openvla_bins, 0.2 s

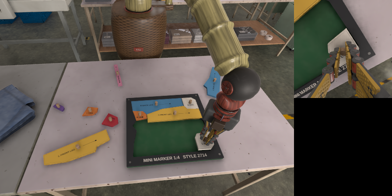R 224 148 591, -1 65 76, 89 35 -29, 11. Base. Camera 1401, 1 -65 -76

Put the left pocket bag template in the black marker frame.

128 130 131 127 126 125 0 128 128 128
